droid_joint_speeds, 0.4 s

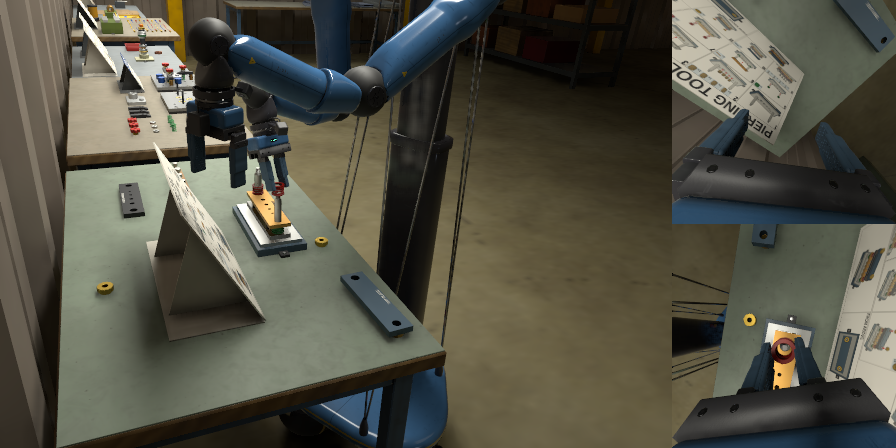R joints 1 -17 128 21 -107 104, 330 -143 171, 5 34 -94, 99 -14 0, 31. L joints -21 49 67 0 -115 21, 639 -3 326, 0 0 -100, 0 100 0, 94. Torso joints 845. Base. Camera 1257 710 691, -73 -52 -44, -60 79 5

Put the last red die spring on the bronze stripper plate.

[0.00, -0.04, -0.13, -0.02, 0.15, -0.06, 1.00, 0.00, 0.00, 0.00, 0.00, 0.00, 0.00, 0.00, 0.000, 0.000, 0.000, 0.000]
